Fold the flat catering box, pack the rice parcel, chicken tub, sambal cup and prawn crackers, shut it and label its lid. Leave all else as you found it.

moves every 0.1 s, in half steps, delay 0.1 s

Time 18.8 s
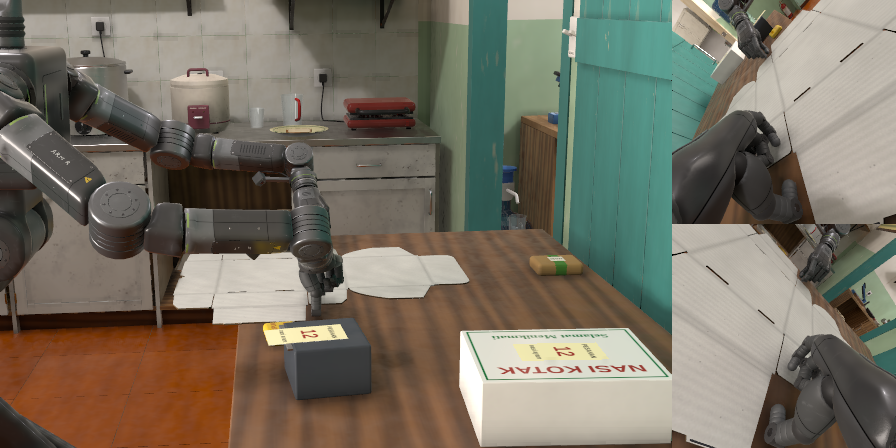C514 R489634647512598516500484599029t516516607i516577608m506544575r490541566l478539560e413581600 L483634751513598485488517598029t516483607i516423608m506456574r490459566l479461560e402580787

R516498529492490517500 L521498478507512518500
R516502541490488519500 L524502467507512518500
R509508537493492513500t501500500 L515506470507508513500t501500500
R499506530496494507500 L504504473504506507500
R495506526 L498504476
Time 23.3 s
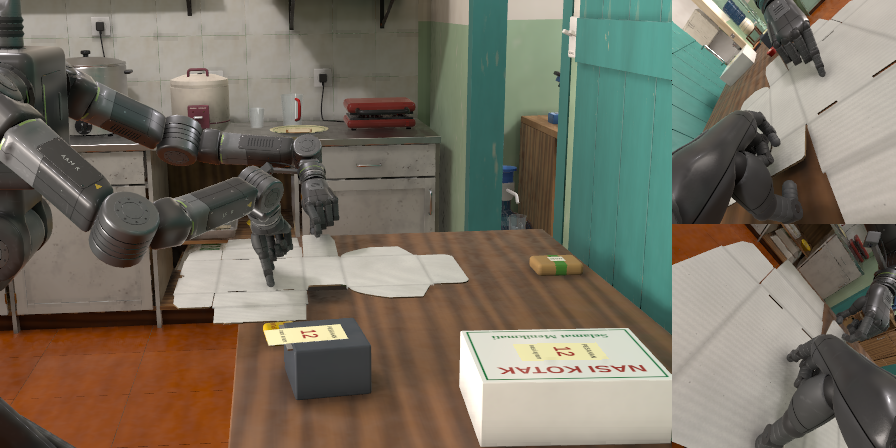C514 R465631693515599502495499600070t514488623i514601625m506544575r490541566l478539560e413587609 L487628746510598481485521597029t515484607i516423608m506456574r490459566l479461560e407577783

Rt501511503i501493502m500500498r500500499l500500499 L506500500
Rt501515504i501488503m500500497r500500497l501500497 L507502501
Ri501489503m500500497
Rt501516504i501488503m500500497r500500497
Rt501514503i501490502m500500497r500500497l501500498
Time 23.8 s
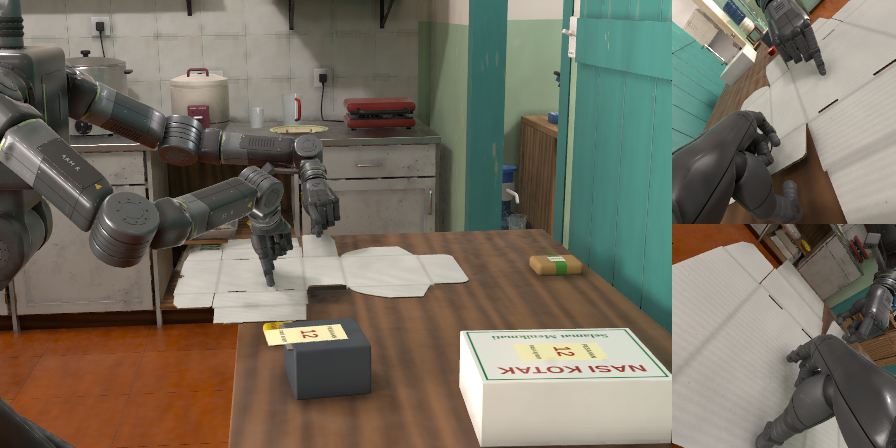C514 R464631693515599503494498600068t514488623i514600625m506544571r490540563l479539557e413587609 L488628746511598481485521597029t515484607i516423608m506456574r490459566l479461560e408576782

Rt501511503i501494502m500500497l500500498
Rt501508502i501497501m500500497r500500497l500500498 L503502500
Rt502510503i502496501m500500497l500501498 L501516496
Rt502516504i502490502m500500497r499501498 L500532489
Rt502523505i502483503l500501498 L500532475
Rt502522505i502484503m500501498r500501498 L502514463
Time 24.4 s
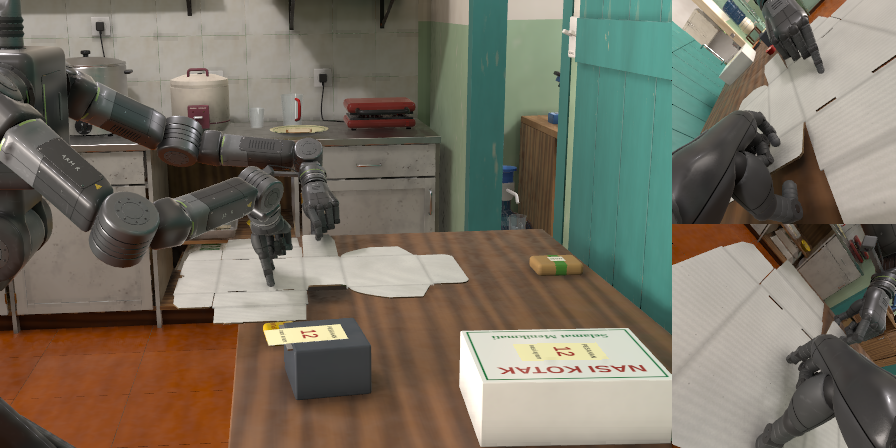C514 R464631693515599502494498600068t514488623i514599626m506544567r490541559l479540554e413587609 L488631745510598480485521597029t515484607i516423608m506456574r490459566l479461560e408577781

Rt502520504i502487502m500501498r500501498l500501498 L504478462493500499500
Rt502514504i502492502m500501498r500501498 L505450463483500497500
Rt502510503i502496501m500501498 L506436462480500497500
Rt502508502i501498500m500500499r500501499 L505442455484502499500
Rt502506502i501500500m500500501r500501500 L505454441489502497500
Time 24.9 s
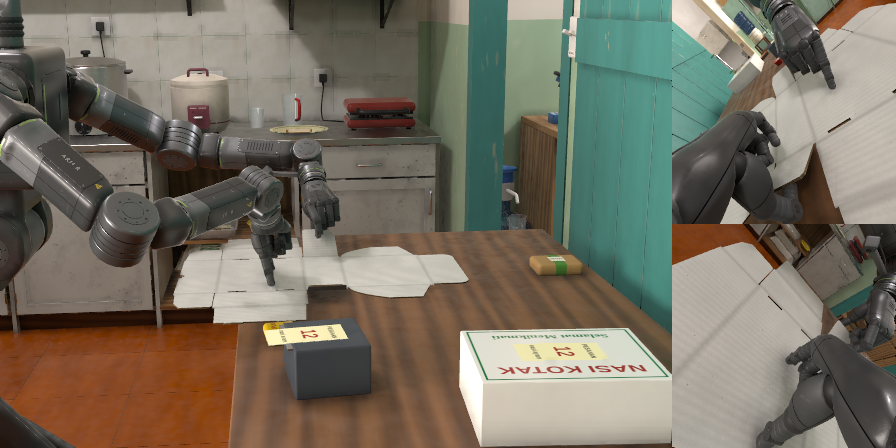C514 R465631693515599503494498600066t513490623i514597626m506545564r490542557l478541552e413587609 L488625736512595472486529595029t516484607i516423608m506456574r490459566l479461560e407579780

Rt502505502i501501500m500499503r500500502l500499502 L506464431490500499500
Rt502507502i501500500m500499503r500499503 L507482424487500499500t501499499
Rt502508502i501498501r500499502 L507500424487500499500e509510467
L506524428e509510464
Rm500500499r500501499 L506540436500500500500
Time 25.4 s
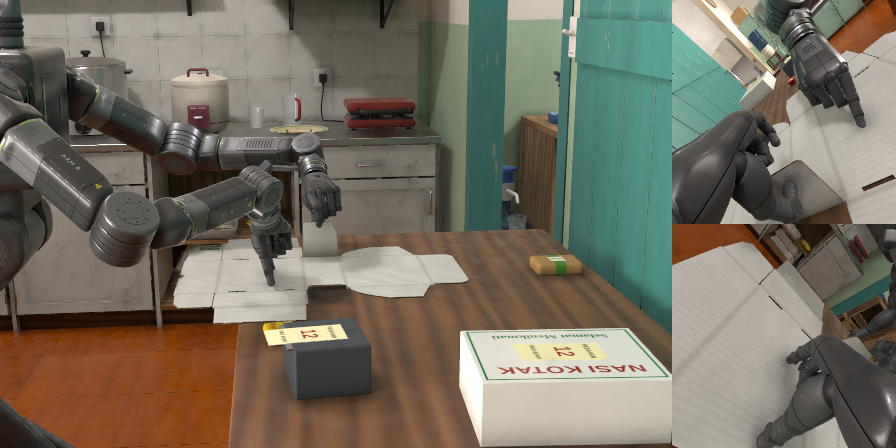C514 R465631693515599502495499600067t513490623i514598626m506544566r490542559l478540553e413587609 L489618720513592463487539591029t516483607i516423608m506456574r490459566l479461560e409581775

Rt502506502i501498501 L506558448514500503500
Rt502504501i501499500m500500501r500500501 L506564462524498504500
Ri501500500m500500502l501500501 L505548477523498502500
Rt502503501m500500503r500499503l501499502
Rt502503501i501502500m500500503l501499503 Lt499501500
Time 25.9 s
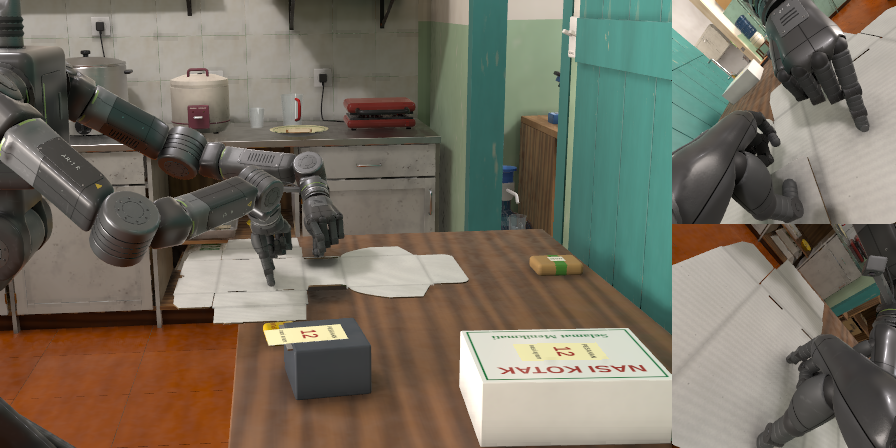C514 R465631693515599502495499600067t513489623i514599626m506544567r490542559l478540554e413587609 L490630708512596473486529595028t517483606i516423608m506456574r490459566l479461560e412581766

Rm500500503r500499503
Rt502502501m500500503l500500502
Ri502501500 Lt500501500
Rm500500502r500500501l500500501
Rr500500501 L501504501t500501500
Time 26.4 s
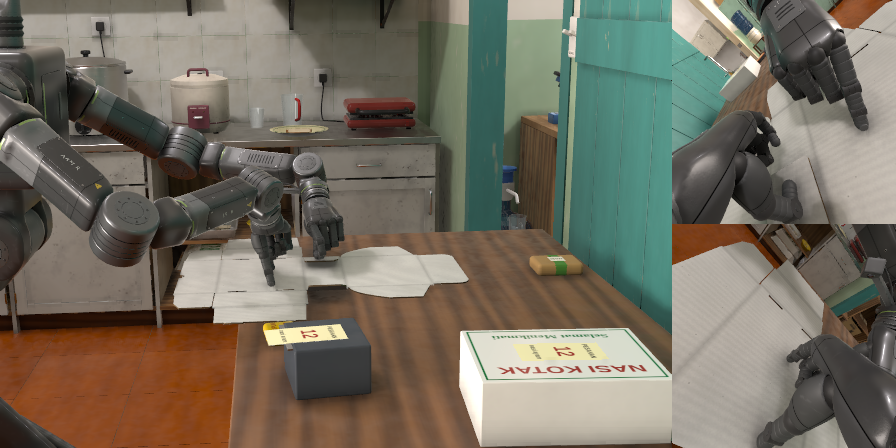C514 R465631693515599502495499600067t513490624i514600625m506544571r490541563l479540557e413587609 L490630708512596474486527595029t516483607i516423608m506456574r490459566l479461560e412581766

Rt502503501i501499500
Rt502504501m500500499
Rr500500499l500500499
hold
Rt502504501i501499501 L503502500
Rt502503501i501500500 L499484510500502503500
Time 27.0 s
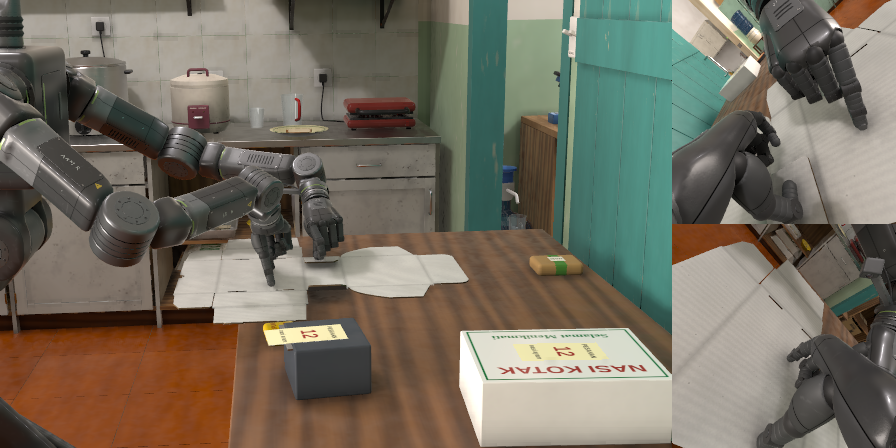C514 R465631693515599502495499600068t513490623i514601625m506544571r490541563l478539557e413587609 L490631708512596474486527595029t516484607i516423608m506456574r490459566l479461560e412581766

Rr500500501l501500501 L492448531502508507500
Rm500500501 L484416554502512510500
L476402563502512510500
L460418561502504510500
L439446555504488507500e449502596
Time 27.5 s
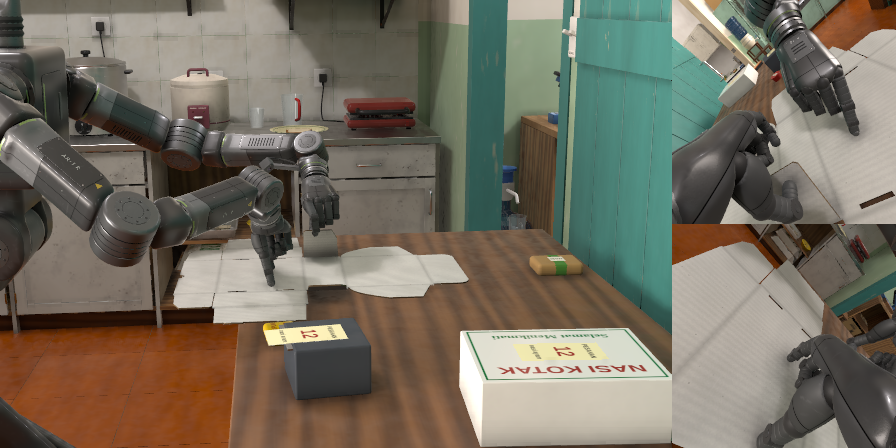C514 R465631693515599502494499600068t513489623i514601624m506544572r491541564l479539558e413587609 L486617717506597475490526596029t516484607i516423608m506456574r490459566l479461560e412577774

Rm500500501r499500501l500500501 L417476545506476506500e420518609
L401496530503468503500e401522608
L396508513500464500500
Rt502503501 L395522493497460497500
L399530478494460497500
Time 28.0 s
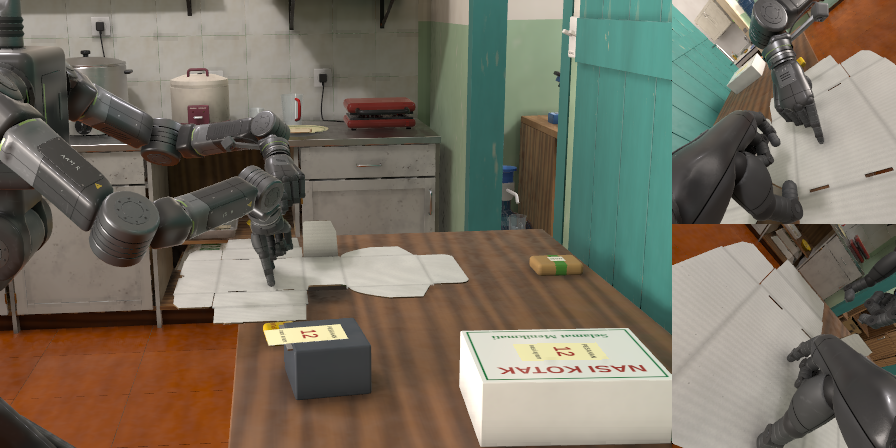C514 R465631693515599502494499600068t513489623i513601624m506544573r490541565l479539559e413587609 L466611727508597479471522593029t516484607i516423608m506456574r490459566l479461560e392580798

L400534468491460497500
R500534492 L402536463491460497500
L400538462490460496500
L405538460491460494500
L406538462491460494500e385578464
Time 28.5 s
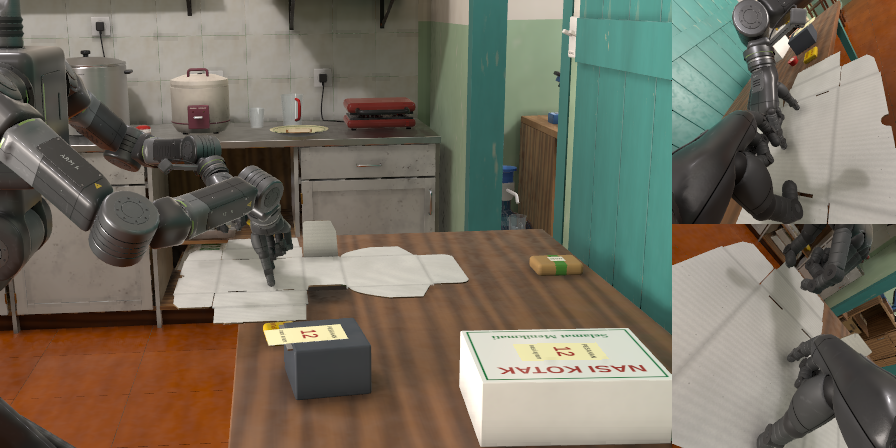C514 R464631693515599502494499600068t513489623i513601624m506544573r490541565l479539559e413587609 L441619720519596478442529576029t516484607i516423608m506456574r490459566l479461560e369586808

L412540462493460496500e372586440
L426552462494460494500
L446560464496462493500
L481564476499474496500
L515552490500488500500
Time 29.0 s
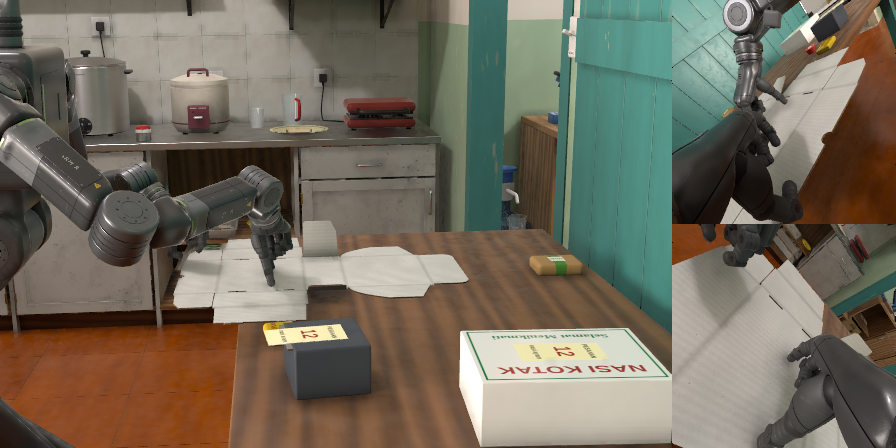C514 R464631693515599502494499600068t512489623i513601624m506544573r490541565l479539559e413587609 L421630711531593480422537551029t516484607i516423608m506456574r490459566l479461560e338604793

L538518501503494503500
L542482502503494506500
L538452504504492507500
L534438502504490510500t500499500
L541434504506488511500
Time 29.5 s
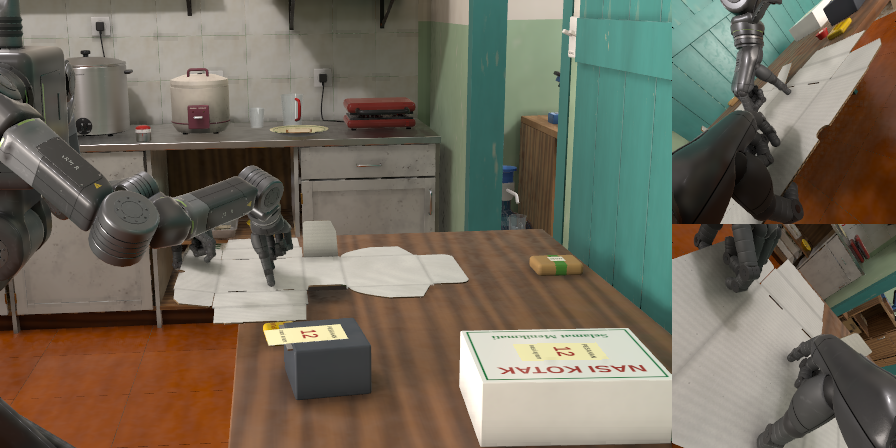C514 R464631693515599502494499600068t513490623i513601624m506544573r490541565l479539559e413587609 L427631710530594484417533544031t517485607i516423608m506456574r490459566l479461560e342610785

L552440503507488513500
L565452505507488513500
L572466506506488511500t498497498
L576480507504488510500
L579494507503488508500t498497498
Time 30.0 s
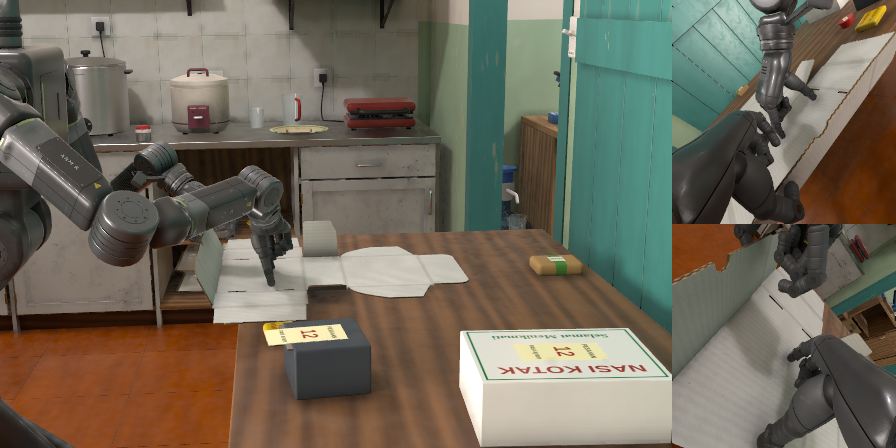C514 R464631693515599502495499600068t513490623i513601624m506544573r490541565l479539559e413587609 L438620712523597491410524537030t517485607i516423608m506456574r490459566l479461560e358612778

L576510507501488504500
L574520507501488501500
L560526508500490500500t498498499
L543524505
L524516504
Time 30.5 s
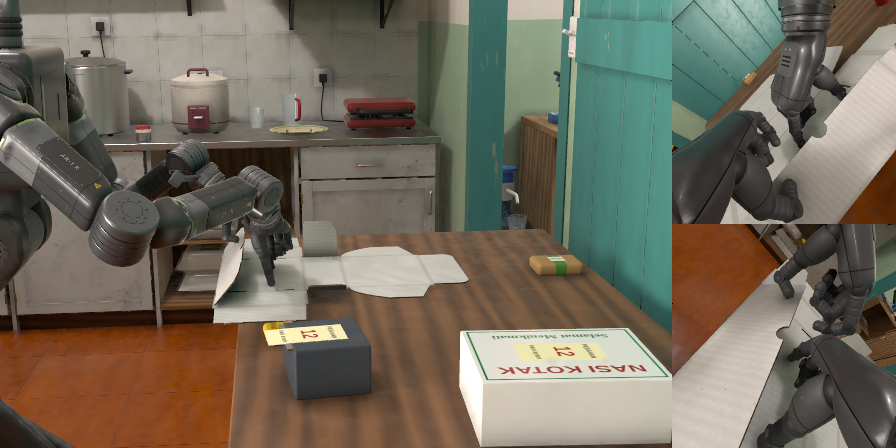C514 R464631693515599502495499600068t513490623i513602624m506544573r490541565l479539559e413587609 L454622713520598494406521528028t516482606i516423608m506456574r490459566l479461560e370612771

hold
Lt498500499
hold
hold
L507486501t497506507i499494507
L507450501t496512514i499489515
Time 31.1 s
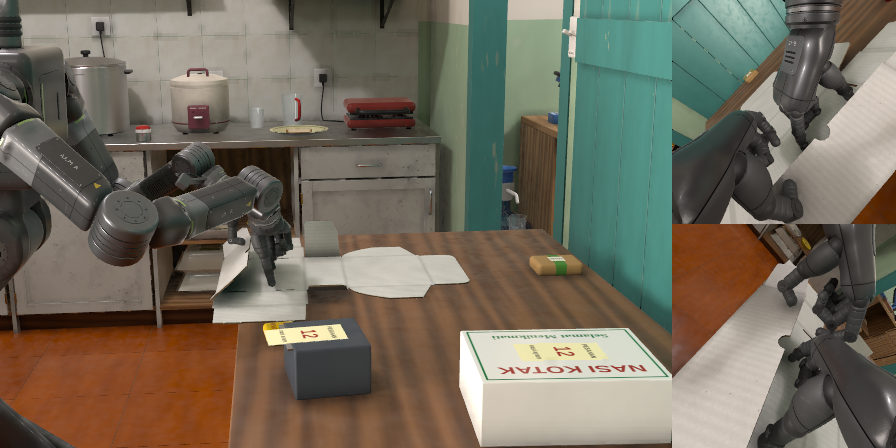C514 R465631693515599502495499600068t512490623i512602624m506544573r490541565l479539559e413587609 L456622713520598494406521527029t516483606i516423608m506456574r490459566l479461560e371611771

L500426517501504501500t495516517i499485516
L486428537503512506500t494517511i500484510e529472545
L473450563506522508500t498514503i500486502
L464474580506528511500t500510499i501490499
L460492587507530513500t503507498
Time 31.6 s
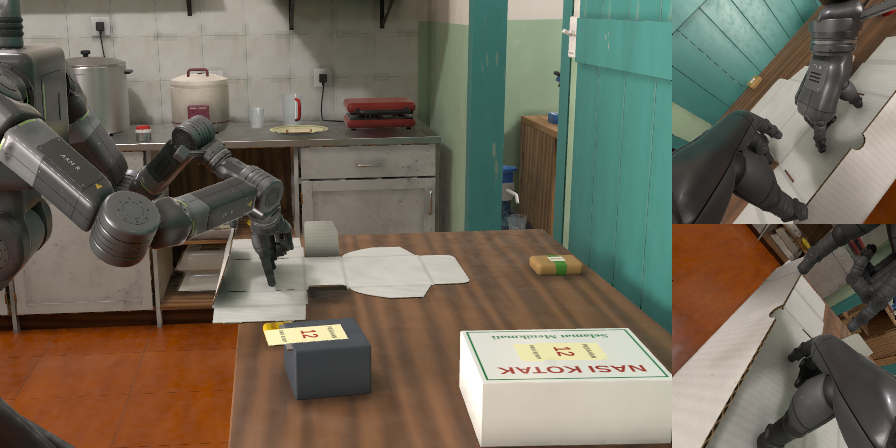C514 R465631693515599502495499600068t513489623i512602624m506544573r490541565l479539559e413587609 L454609720517598495408518534063t511506624i515399625m506456574r490459566l479461560e376606778

L460496587507530515500t503504499
L460496590507532515500
L462496588506532514500t502500500
L466504584507532513500
L469514578509532511500e460460553
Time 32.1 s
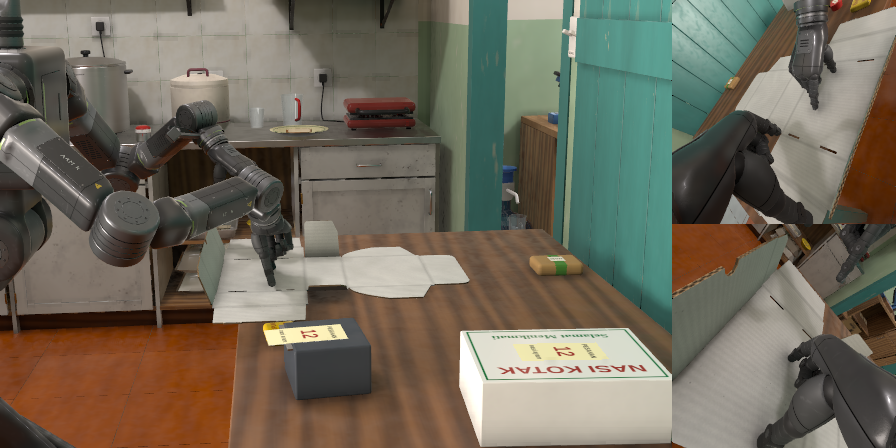C514 R465631693515599502495499600068t512489623i512602624m506544573r490541565l479539559e413587609 L443607742505600498418506558071t515512623i516396624m506456574r490459566l479461560e367595800

L474524575509532511500
L480536570507532510500
L474546564507530510500
L464554557507526507500
L447552538506516506500
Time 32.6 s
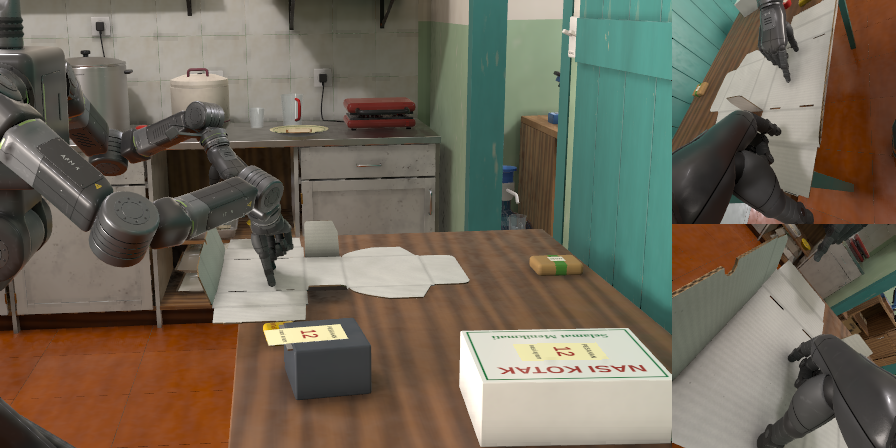C514 R465631693515599502495499600068t512489623i512601624m506544573r490541565l479539559e413587609 L435613760497600504437495577071t515512623i516396624m506456574r490459566l479461560e358587810

L432548515504502504500
L422544491503490503500
L422542472501482501500e415498498
L447534448500482500500e446522481
L486526425500484500500e495552462
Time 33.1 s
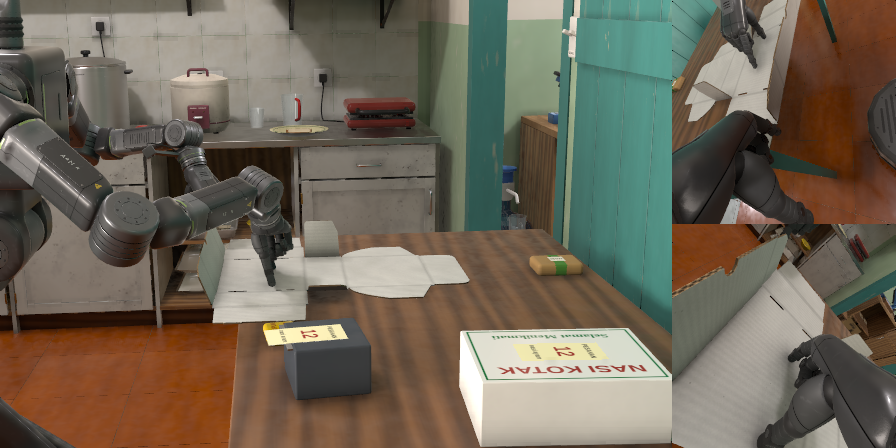C514 R465631693515599502495499600068t512489623i512601624m506544573r490541565l479539559e413587609 L418625763495600507437491578071t515512623i516396624m506456574r490459566l479461560e339583814

L526514439
L553502477501500501500
L568494505501508501500
L574492505499512501500
L575494492500512500500
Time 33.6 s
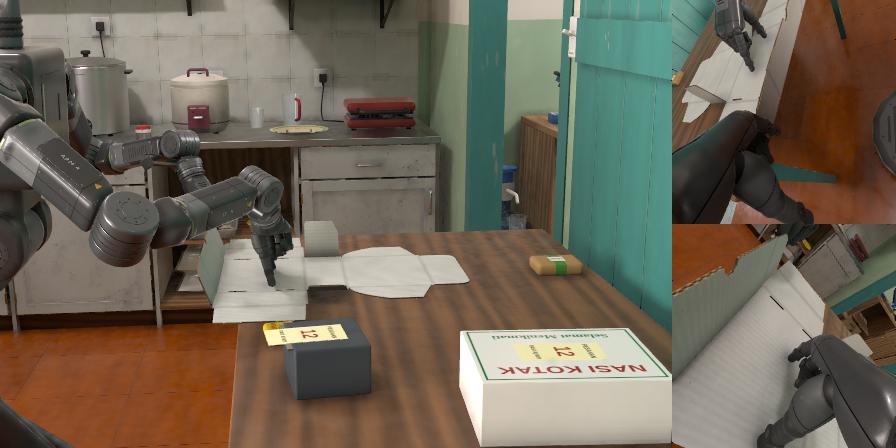C514 R465631693515599502495499600068t512489623i512602624m506544573r490541565l479539559e413587609 L423628754494600507434491574071t515512623i516396624m506456574r490459566l479461560e346591808

L572496481500512500500
L567498468500514500500i499498499
L564498457500514500500i499497499
L554496447500518500500i499496498
L544496440500524500500
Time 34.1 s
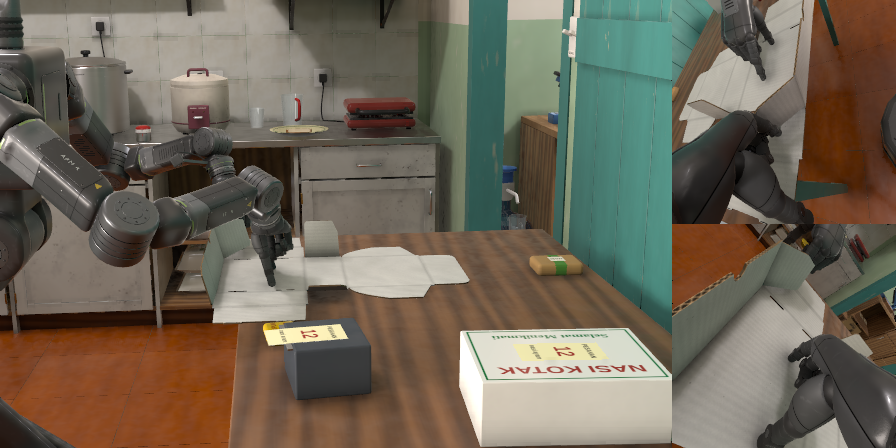C514 R465631693515599502495499600069t512489623i512601624m506544573r490541565l479539559e413587609 L439627749495600507443491582070t515512623i515397625m506456574r490459566l479461560e365595801

L533496440500532500500i500495498
L523498444500538500500i500494498
L515498450500540500500i500493497
L506498456500542500500
L499500460500542500500i500496498
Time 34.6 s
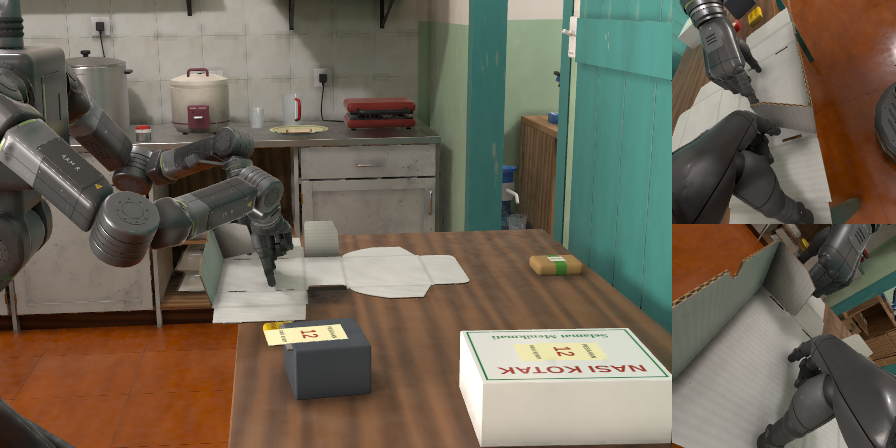C514 R465631693515599502495499600069t512489623i512602624m506544573r490541565l479539559e413587609 L446626736497600509467491594072t515512623i515394624m506456574r490459566l479461560e379596792

L491502463500542500500
L485504466499540501500
L483504469499540501500i501494498
L486504478500530500500
L494502489500516500500
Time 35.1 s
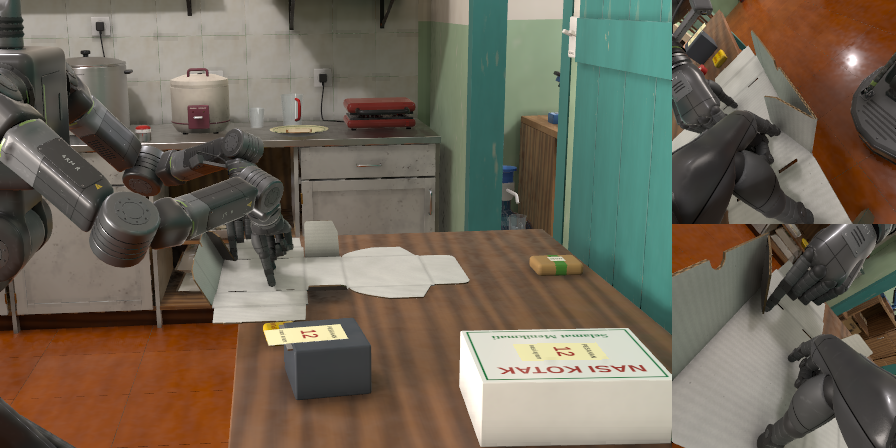C514 R465631693515599502495499600069t512489623i512602624m506544573r490541565l479539559e413587609 L443627727500600509501491600071t515512623i514395624m506456574r490459566l479461560e386595788

hold
Li501500500
L503500500
Li501502501
hold
L506476500t500488502i500514503
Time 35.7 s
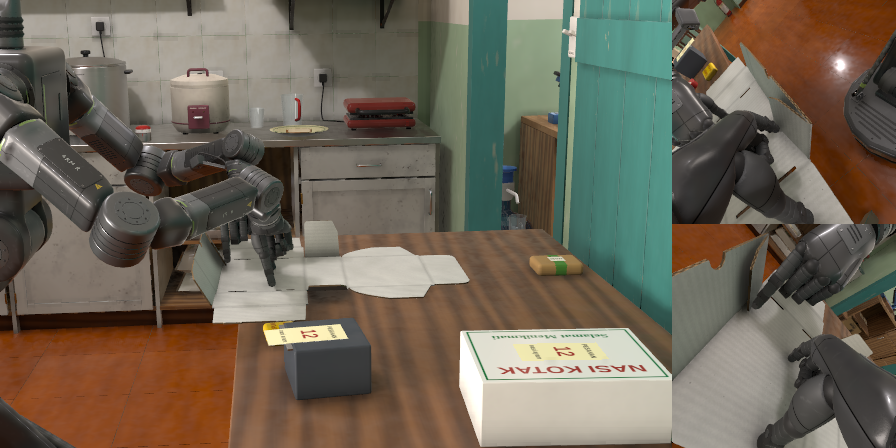C514 R465631693515599502495499600069t512489623i512602624m506544573r490541565l479539559e413587609 L442627726501600509508491599073t515512623i515391622m506456574r490459566l479461560e387595787

L508434500t500484501i500514503
L513402510497498500500t500483496i500512502
L509402528492494500500t500487490i500510496e512474517
L505430555482488499500t500488483i499512489
L497470581473484499500t500494490i500512485
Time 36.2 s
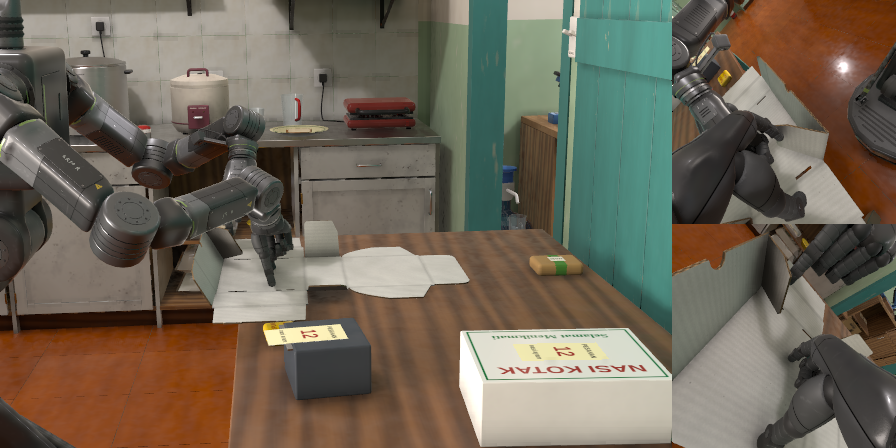C514 R465631693515599502495499600068t512489623i512602624m506544573r490541565l479539559e413587609 L444611728501600507507493600045t516492620i515408625m506456574r490459566l479461560e391591789

L492500601467480499500t500495492i501509486
L489514606466478501500i501503493
L489518603466478498500t500498499i500501501
L490526599466478498500t500491498i500507499m500500498r500500498l500499498
L493544591467478499500t500498500i500503499m500501500r500501500l500499500
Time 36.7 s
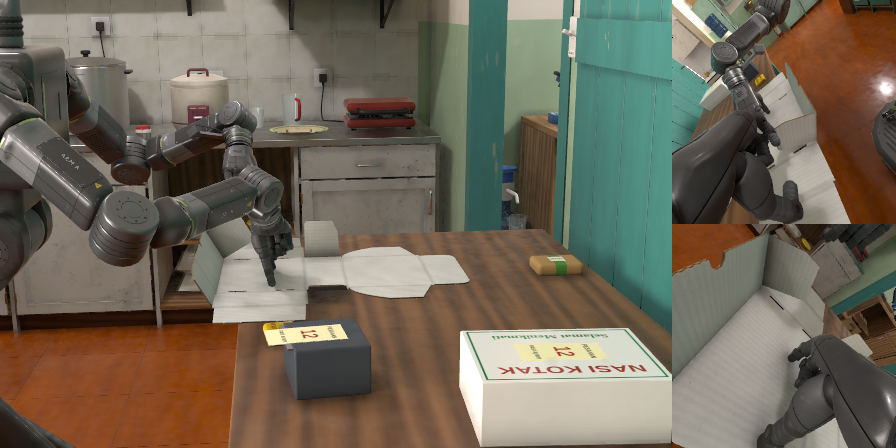C514 R465631693515599502495499600069t512489623i512602624m506544573r490541565l479539559e413587609 L441609750504598481490520598030t516484607i516422609m506456574r490459566l479461560e372591802

L497570575469480498500t500493498i501507495m500500498r500500498l500499498
L499592555475484498500t500504500i500496499m500500501r500500501l500500501
L502604533482488496500
L503596508489492497500
L504572482
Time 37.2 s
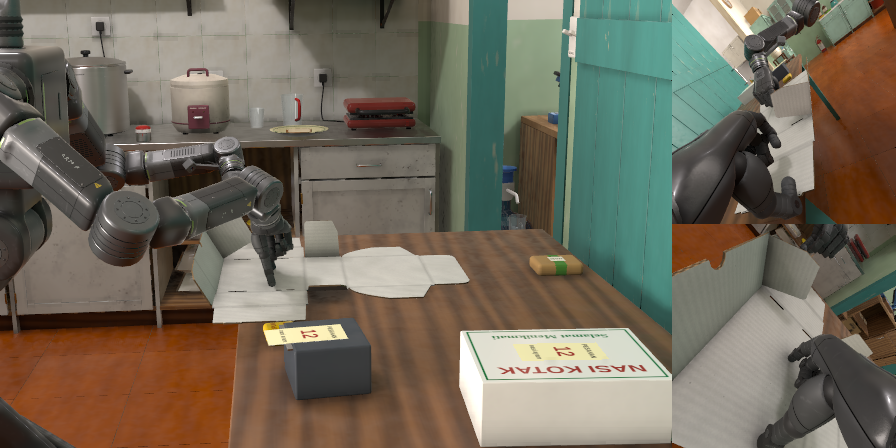C514 R465631693515599502495499600069t512489623i512602624m506544573r490541565l479539559e413587609 L440626766511590458477543587026t516481607i516424607m506456574r490460566l478461559e357597801

L507532465500500500500
L508490457
L511452463501504501500
L511428469500506500500
L511414472500508500500
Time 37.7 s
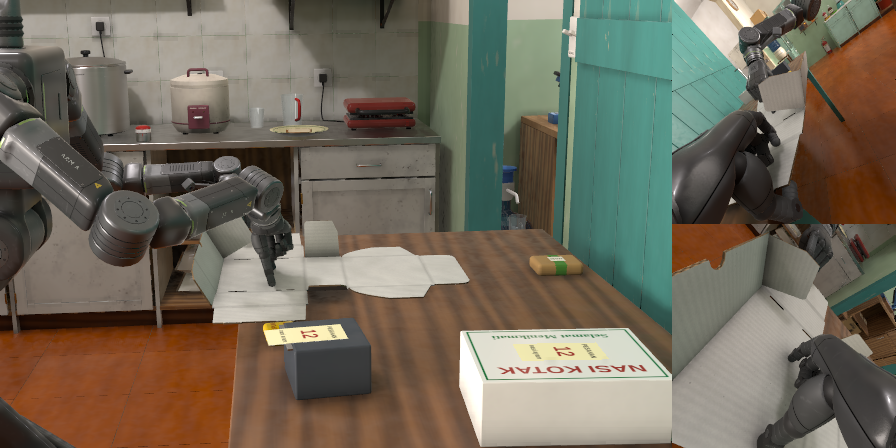C514 R465631693515599502495499600069t512489623i512602624m506544573r490541565l479539559e413587609 L441631759512589456477545586029t516483607i516423607m506456574r490460566l478461560e357600797

L511414469500508500500
L511418460500508500500
L509422448499508501500
L508428438499508501500
L507438432500506500500
